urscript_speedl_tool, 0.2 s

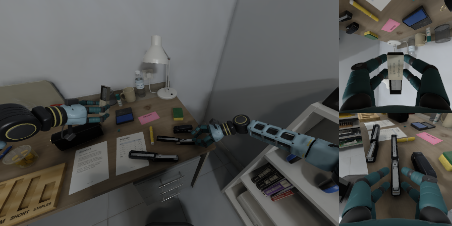R 135 496 357, -86 51 3, 3 -1 100, 23, tips 18 -20 131, 19 20 131, -19 20 131, -19 -21 131. L -271 300 355, 37 49 79, -90 -1 43, 29, tips 19 22 130, 19 -23 130, -19 -22 131, -19 23 131. Base. Head 0 42. Camera 543, 0 67 74, 100 0 0

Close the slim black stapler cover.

speedl(in_tool([0.073, 0.000, -0.025, 0.00, -0.07, 0.00]), a=5) # right
rq_move(176) # right
set_thumb([0.000, -0.030, 0.000]) # right
set_index([0.000, 0.027, 0.000]) # right
set_middle([0.000, 0.030, 0.001]) # right
set_ring([0.000, -0.021, 0.001]) # right
speedl(in_tool([0.000, 0.000, 0.000, 0.00, 0.00, 0.00]), a=5) # left
rq_move(223) # left
set_thumb([0.000, 0.000, 0.000]) # left
set_index([0.000, 0.000, 0.000]) # left
set_middle([0.000, 0.000, 0.000]) # left
set_ring([0.000, 0.000, 0.000]) # left
set_base([0.000, 0.000, 0.00])
set_head([0.00, 0.00])
